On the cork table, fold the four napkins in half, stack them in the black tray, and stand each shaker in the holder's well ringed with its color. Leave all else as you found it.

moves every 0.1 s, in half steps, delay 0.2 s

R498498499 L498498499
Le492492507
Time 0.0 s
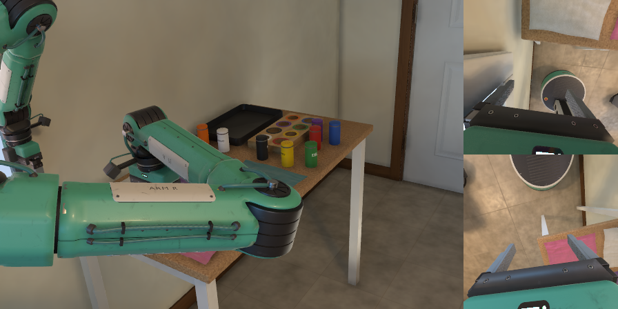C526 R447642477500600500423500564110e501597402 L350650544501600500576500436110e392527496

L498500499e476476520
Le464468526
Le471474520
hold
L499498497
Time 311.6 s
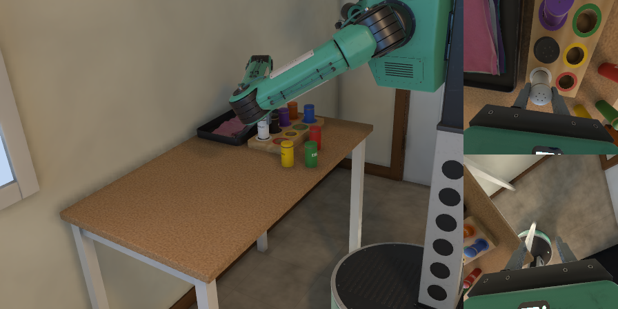C526 R615645758500600500582500557061e704566770 L516671677500600500581500441041e503618584

L502514496
L502514496
L499512497
L501510498
L501508498
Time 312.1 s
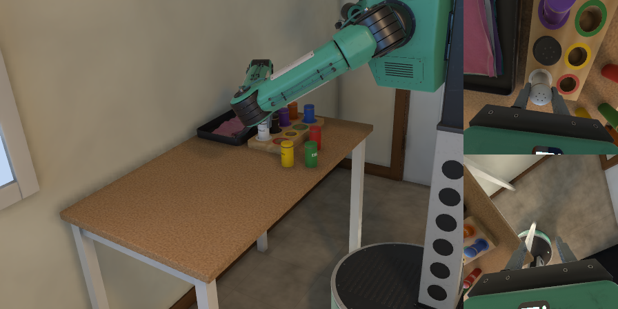C526 R615645758500600500582500557061e704566770 L516675676500600500581500441041e504619583

hold
hold
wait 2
L499500497500500500513
hold
hold
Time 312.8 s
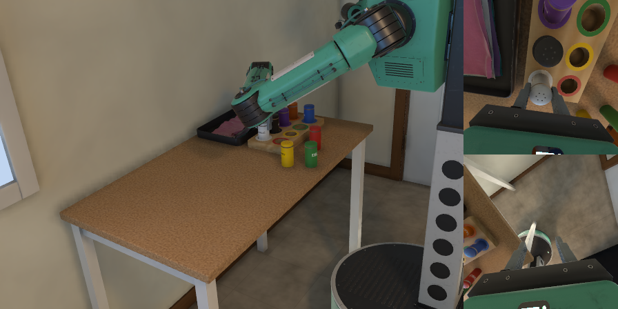C526 R615645758500600500582500557061e704566770 L516676677500600500581500441041e504620584

hold
L502494496
L502486496
L501474498e492484503
L501462498
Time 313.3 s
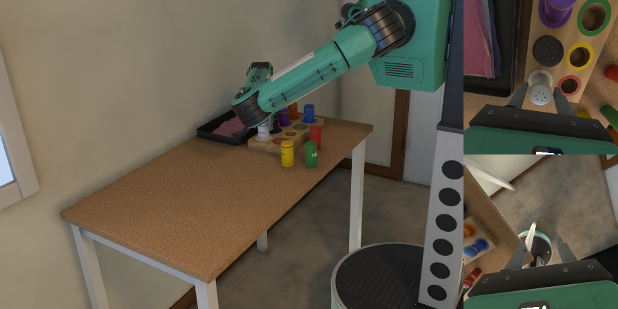C526 R615645758500600500582500557061e704566770 L516676676500600500581500441054e504619583

L501452498
L502444496
L500456496
L499478497
L499494497
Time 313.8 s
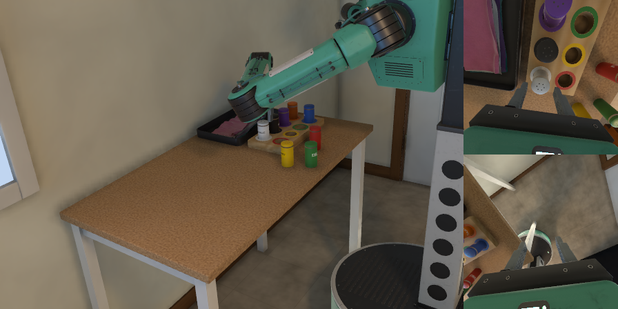C526 R615645758500600500582500557061e704566770 L516664676500600500581500441054e502614584

hold
hold
L510498487502500501503
L519494473502500501504
L531490455
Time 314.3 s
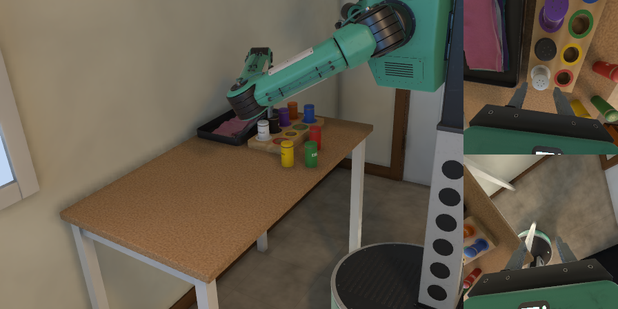C526 R615645759500600500582500557061e704566770 L517663675500600500581500441054e501614583

L544488441500500500505
L554490430
L556490424
L556490424
L551494431500500500503
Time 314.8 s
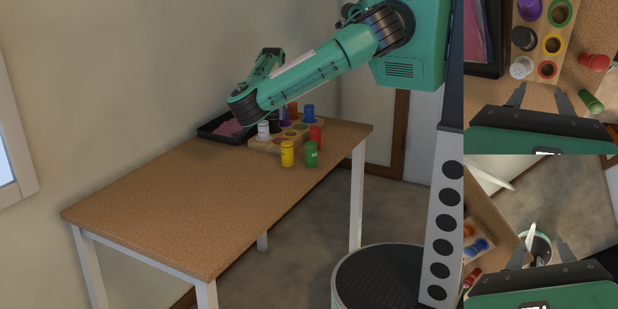C526 R615645758500600500582500557061e704566770 L530660658500600501581501441059e502615571

L548500436
L545506439
L546510437
L546512437
L545516439
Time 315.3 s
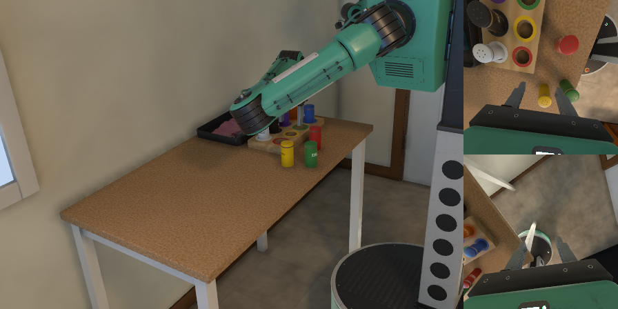C526 R615645758500600500582500557061e704566770 L541661644499600501581501441062e504616558

L543518443500500500503
L538516449
L533514456
L526510468
L516506479
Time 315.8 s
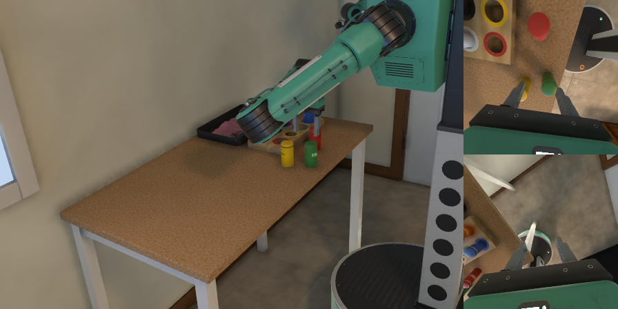C526 R615645758500600500582500557061e704566770 L552666629499600501581501441065e508618547

hold
L502502495
Le494492499
hold
hold
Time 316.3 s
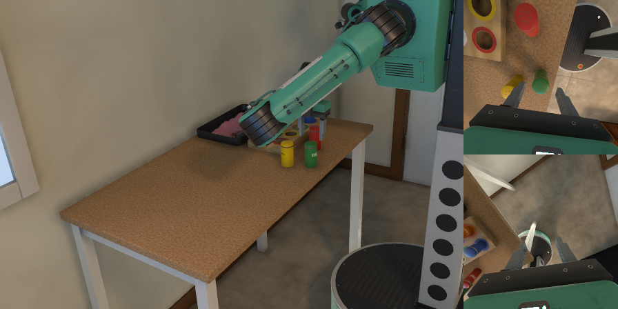C526 R615645758500600500582500557061e704566770 L554667627499600501581501441065e509617545

L501498498
hold
L500504496
L499512493
L497518492499498497500
L496522494
L498524495500500500500
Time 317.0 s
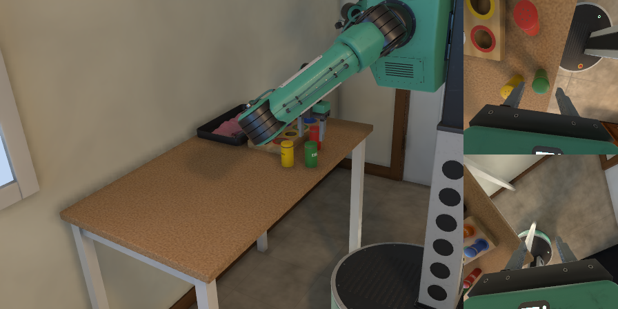C526 R615645758500600500582500557061e704566770 L553669626500600500581500442065e509617544

L501526498
L501526498
L501526498
L501522498
L501514498
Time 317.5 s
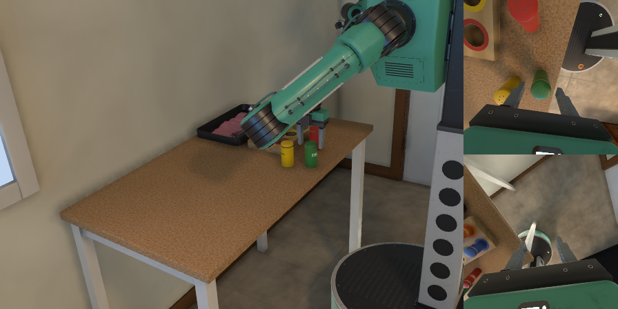C526 R615645758500600500582500557061e704566770 L553675626500600500581500442065e511619542

L501506498
hold
hold
L501498498500500500495
hold
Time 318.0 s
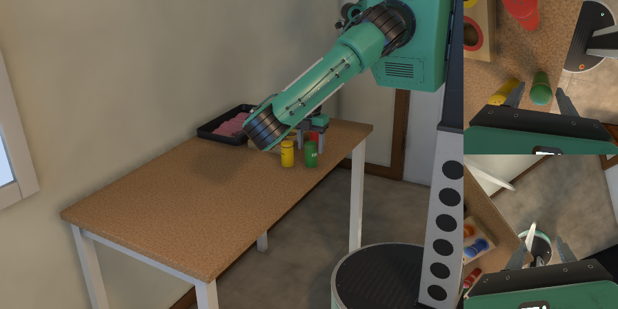C526 R615645758500600500582500557061e704566770 L553678626500600500581500442065e511620542

L501498498500500500495
hold
L501500498500500500495
hold
L501500498500500500495
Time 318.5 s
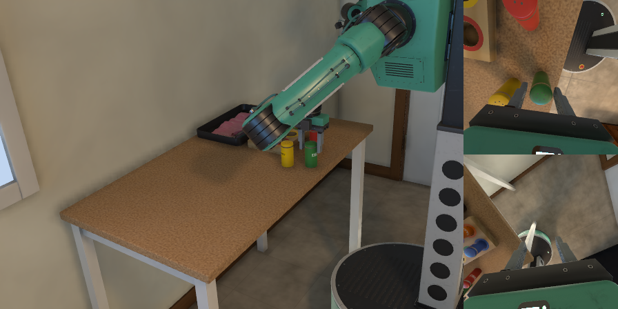C526 R615645758500600500582500557061e704566770 L553678626500600500581500442050e511620542

hold
L501498498500500500495
hold
L501498498502500501495
hold
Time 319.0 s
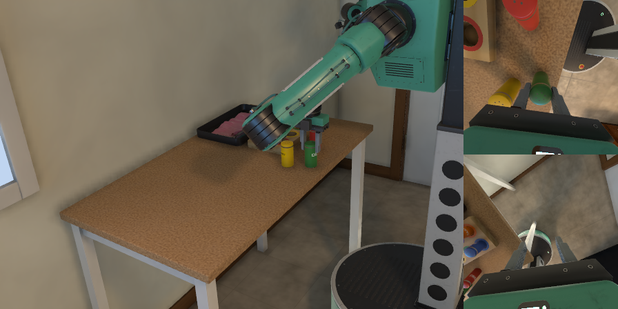C526 R615645758500600500582500557061e704566770 L553678626500600500581499442041e511620542

L501498498500500500500
hold
hold
hold
L501490498
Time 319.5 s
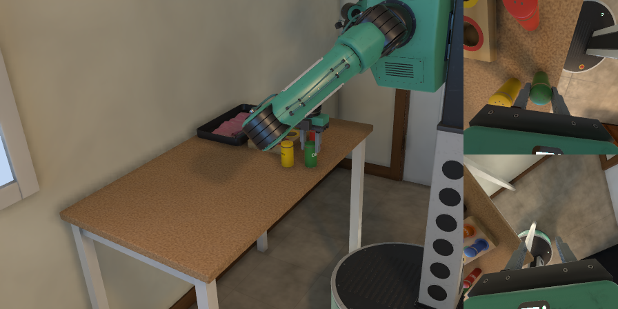C526 R615645758500600500582500557061e704566770 L553678626500600500581500442041e511620542

L501478498
L500464500
L500456500
L501456503
L499464506
L493474521
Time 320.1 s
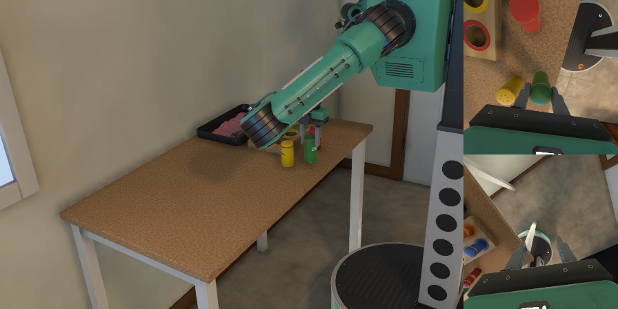C526 R615645758500600500582500557061e704566770 L553669626500600500581500442041e509617544

L484484536
L475488561
L469490578
L472492586
L477494586
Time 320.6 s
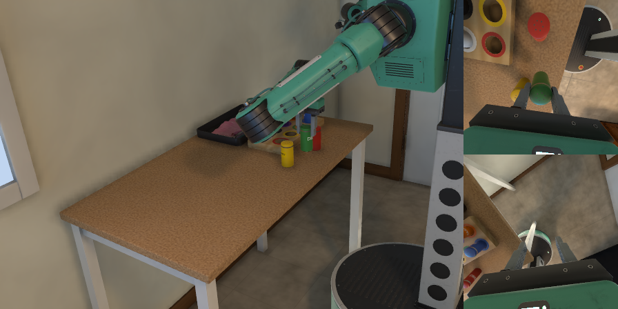C526 R615645758500600500582500557061e704566770 L548665639500600500581499442041e506618556

L483496582
L489498578
L493498578
L498498578
L504496574
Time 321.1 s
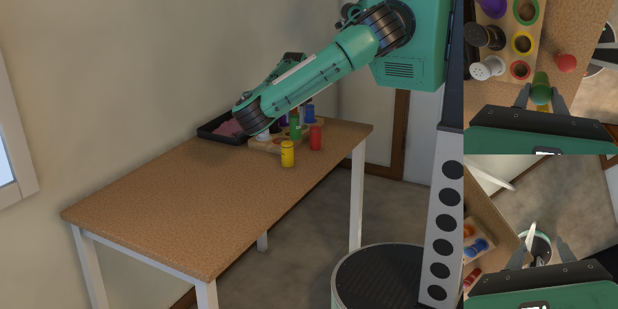C526 R615645758500600500582500557061e704566770 L543664659500600500581499442041e505621577

L511496568
L518498563
L522500558
L527500558
L528500559
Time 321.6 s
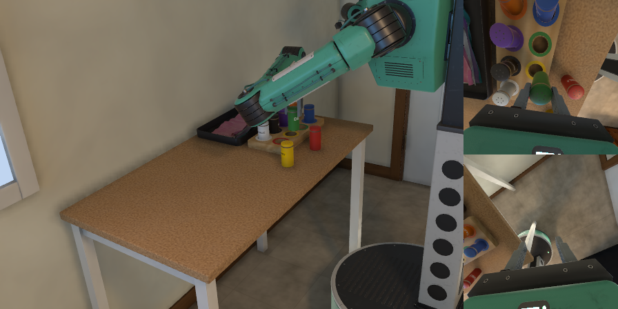C526 R615645758500600500582500557061e704566770 L546664679500600500581500442041e508623596

L528502554
L525502546
L518502532
L513502521
L507504510
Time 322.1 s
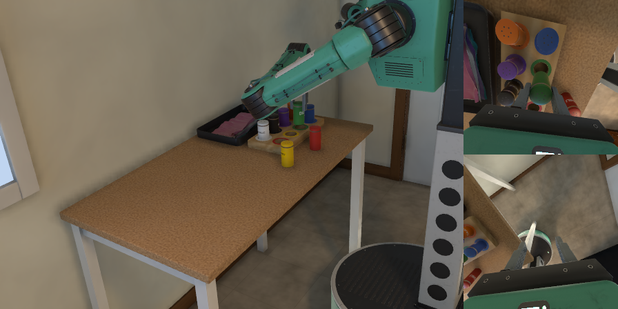C526 R615645759500600500582500557061e704566770 L553665694500600500581500441041e513624611

L502506501
L499506497
L499504497
L502502496
L502500496
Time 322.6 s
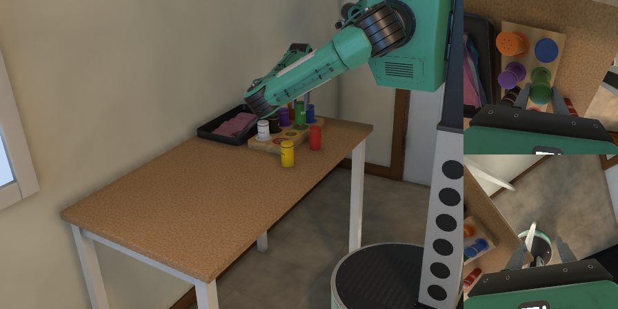C526 R615645758500600500582500557061e704566770 L553667696500600500581500442041e514624612

hold
hold
L500500496
L500502496
L502506496
L502508496
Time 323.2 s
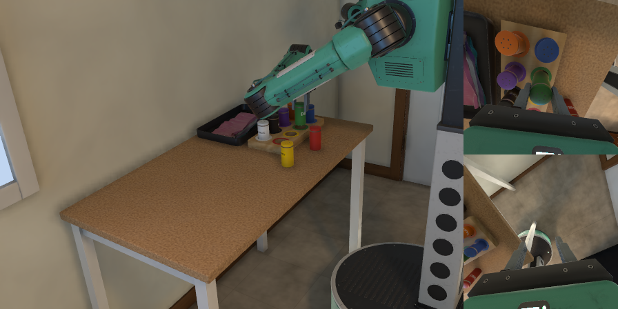C526 R615645758500600500582500557061e704566770 L554668696500600500581500442041e514625611

L502508496
L500510496
L499510497
L499512497
L501512498
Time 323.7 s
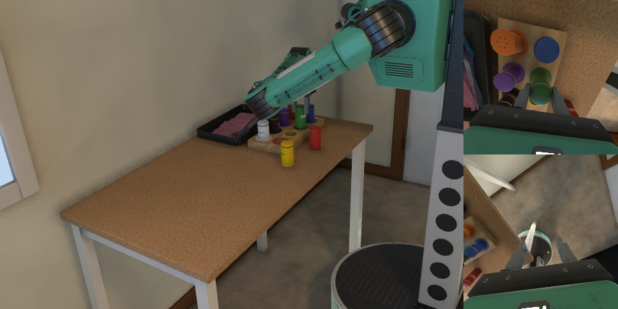C526 R615645758500600500582500557061e704566770 L554671695500600500581500442041e515626611

L501512498
L501512498
L499512497
L500510496
L502506496
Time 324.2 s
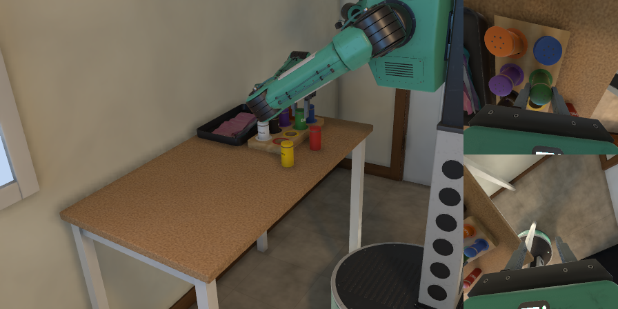C526 R615645758500600500582500557061e704566770 L554675695500600500581500442041e516627610

L501502498
L501500498
hold
hold
L499498497500500500511
hold
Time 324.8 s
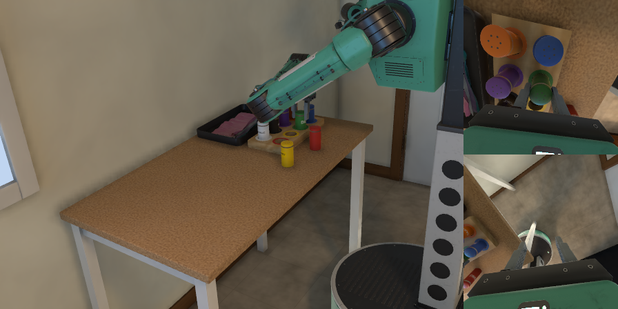C526 R615645758500600500582500557061e704566770 L554676695500600500581500442041e516628610

hold
L502498496
hold
L502490496
L501482498e493486506
L501468498e490482508
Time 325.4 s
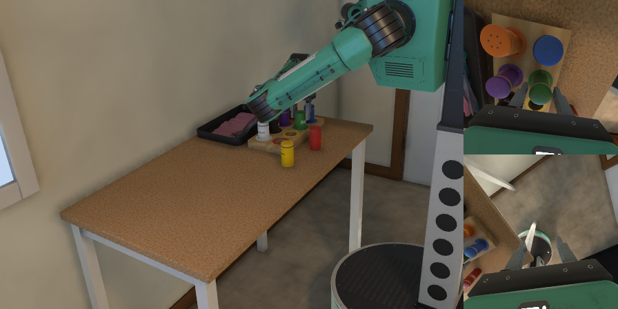C526 R615645758500600500582500557061e704566770 L554675695500600500581500442052e516628610

L501456498
L499446497
L500448496
L502466496
hold
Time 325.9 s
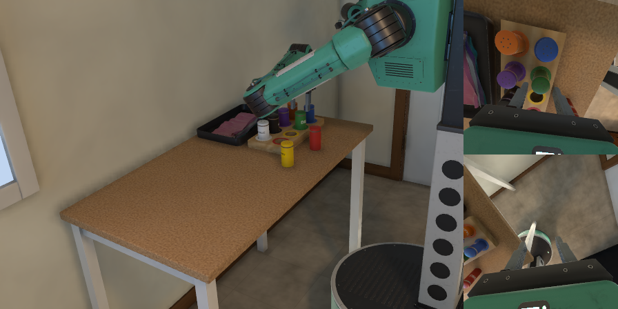C526 R615645758500600500582500557061e704566770 L554664695500600500581500442052e513623612

L501498498
hold
L500498496500500500503
L497496483
L491494465502500501505
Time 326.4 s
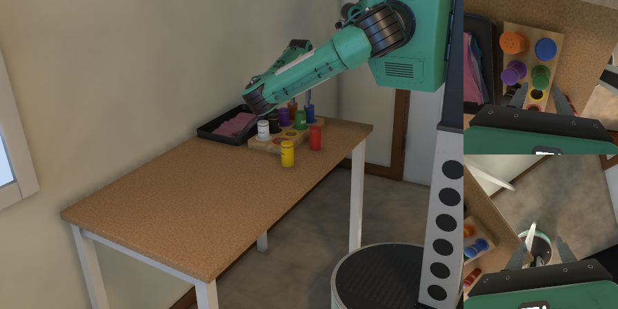C526 R615645758500600500582500557061e704566770 L554663695500600500581500441052e513622612

L482492442
L476490421
L472488406
L470488401500500500504
L471492404
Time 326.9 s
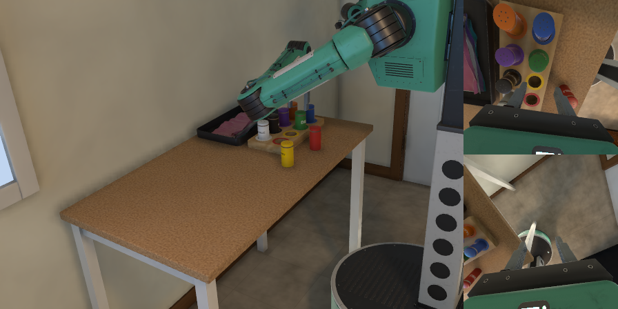C526 R615645758500600500582500557061e704566770 L549661679500600501581501442057e507622596

L473494409
L476498417
L477504419
L477510419
L475514419500500500503
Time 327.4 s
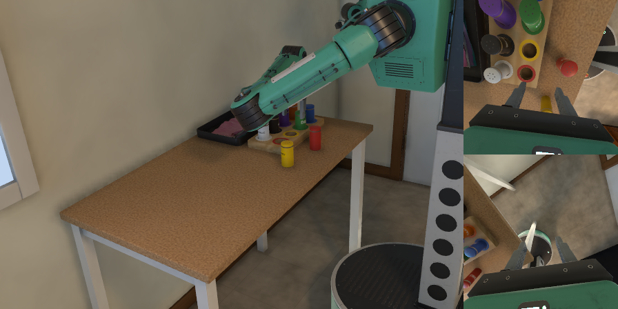C526 R615645758500600500582500557061e704566770 L541660656500600501581501442061e504619571

L477516419
L478516422
L480516432
L483514444
L488510459
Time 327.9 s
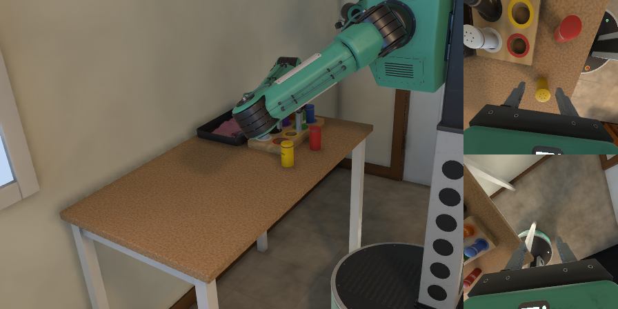C526 R615645758500600500582500557061e704566770 L535665634500600501581501442064e506613547

L493506473
hold
L500500496
L501500498
hold
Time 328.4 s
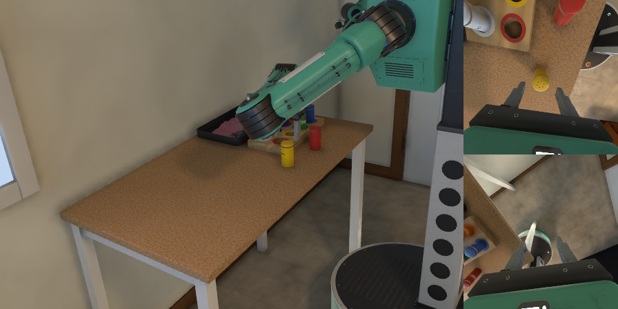C526 R615645758500600500582500557061e704566770 L533667630500600501581501442064e508610539

hold
hold
L501498498
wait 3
L502504501498502499500
L502512501
L501518498
L502522496499500502500
L501524498
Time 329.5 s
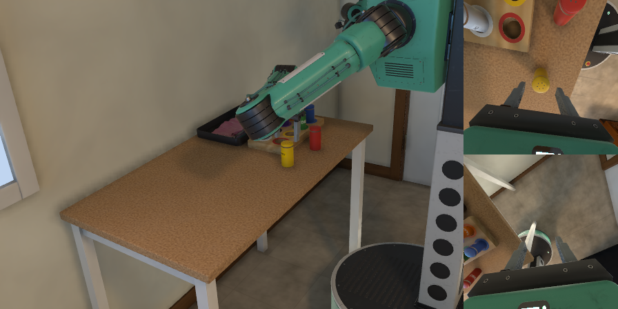C526 R615645758500600500582500557061e704566770 L533669630500600500581500441064e508611540

L501526498
L501526498
L501526498
L501522498
L500514500
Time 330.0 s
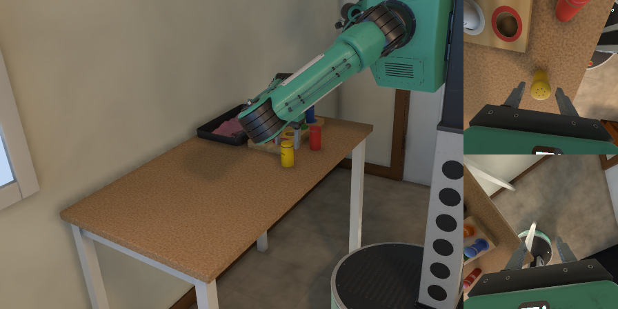C526 R615645758500600500582500557061e704566770 L533677630500600500581500441064e509614540

L501506498
L503502499
hold
hold
L501498498500500500495
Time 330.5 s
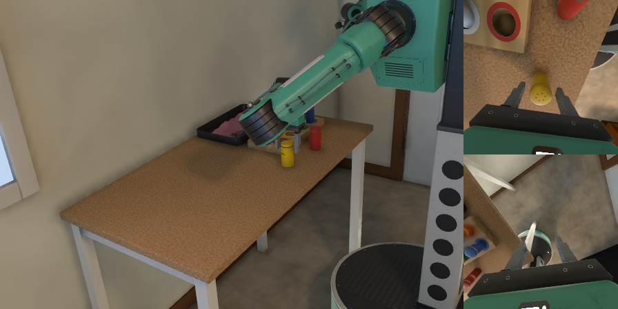C526 R615645758500600500582500557061e704566770 L533678630500600500581500441064e510615540

hold
hold
L501498498500500500495
hold
L501500498500500500495
hold
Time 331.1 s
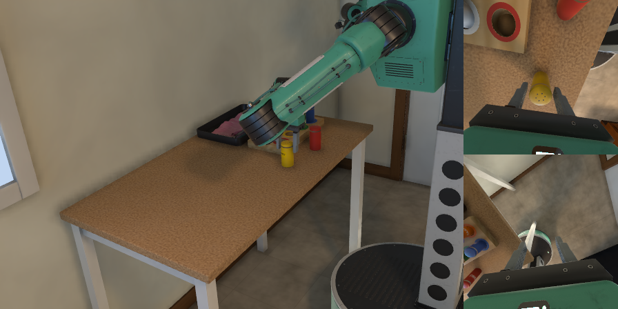C526 R615645758500600500582500557061e704566770 L533678630500600500581500441054e510615540

L501498498500500500495
L501498498
L501498498500500500495
hold
L501500498500500500495
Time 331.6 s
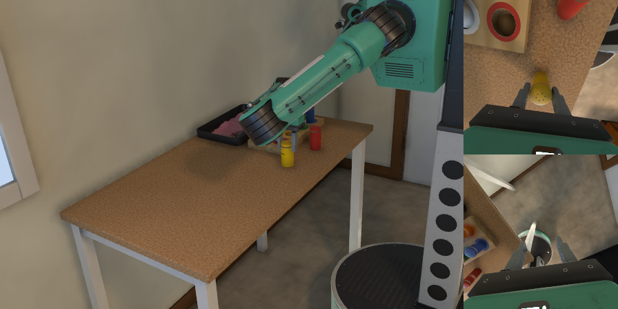C526 R615645758500600500582500557061e704566770 L533678630500600499581500441041e509615540

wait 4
L501488498
L503474499
L502460501
L501454503e487480505
L501456503
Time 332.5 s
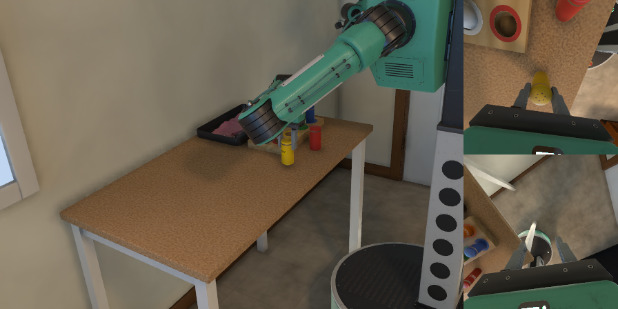C526 R615645758500600500582500557061e704566770 L533674630500600499581500441041e509614541

L502466505
L504482515
L506492527
L509496543
L513498559503500499500
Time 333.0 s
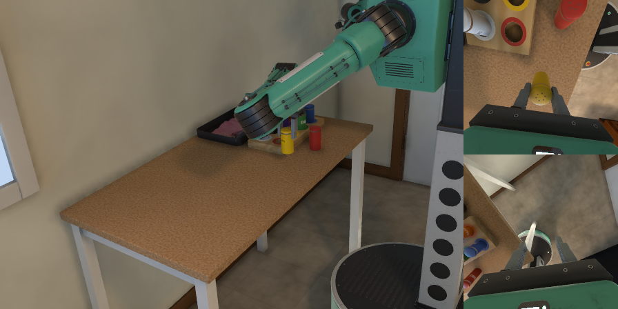C526 R615645758500600500582500557061e704566770 L534667634500600499581500441041e506612545

L515498575
L515496584
L519496590
L520498592
L518496591
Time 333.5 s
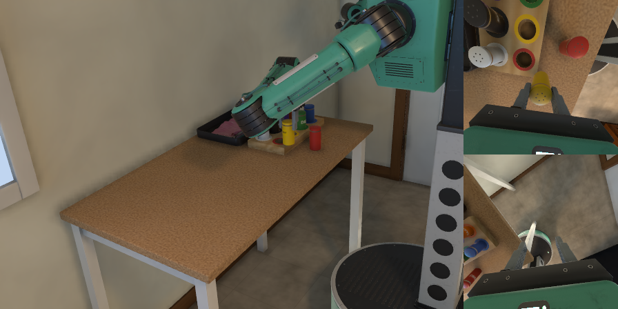C526 R615645758500600500582500557061e704566770 L538666657500600500581500441041e505619567

L516496586
L515496575
L513496563
L509498543
L506498527
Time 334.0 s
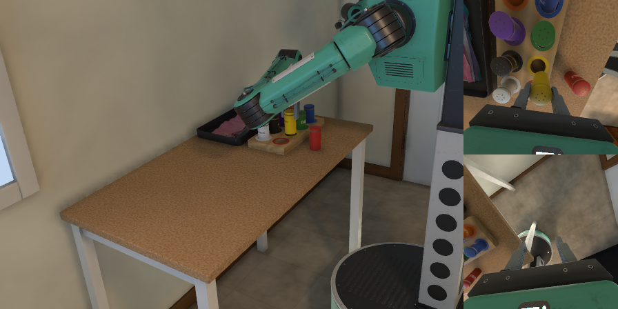C526 R615645759500600500582500557061e704566770 L542666678500600500581500441041e507623590

L501502512
L501504503
L501506498
L502506496
hold
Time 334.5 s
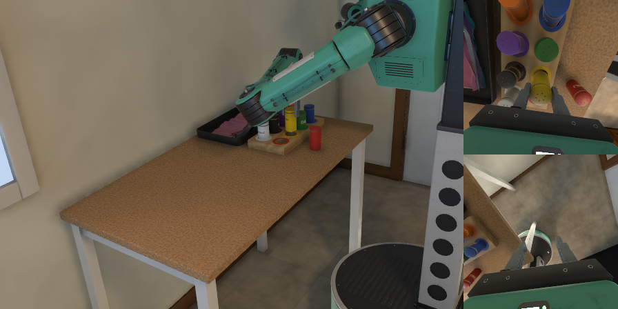C526 R615645758500600500582500557061e704566770 L543667680500600500581500441041e508623594

hold
L499498497
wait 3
L501500498
L501502498
L501506498
L499508497
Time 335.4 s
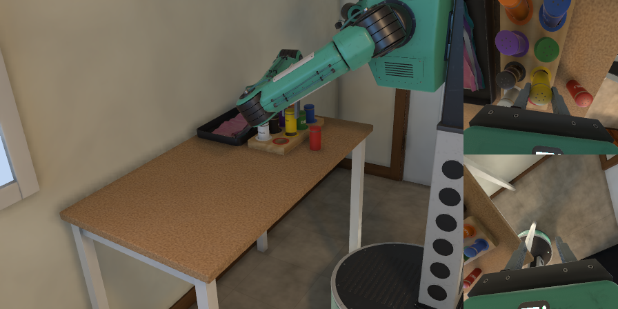C526 R615645758500600500582500557061e704566770 L542668680500600500581500441041e508624594

L499508497
L501508498
L501510498
L501512498
L501512498
